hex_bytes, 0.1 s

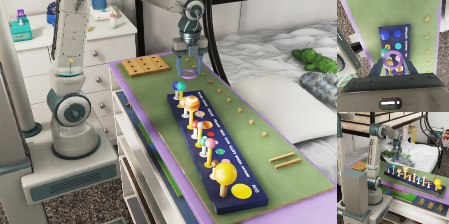R 66 576 1113, 0 100 0, 97 0 23, 58. Base. Camera 754, -1 56 83, 100 1 0

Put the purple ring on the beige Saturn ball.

73E7AB83E800800800821800800800
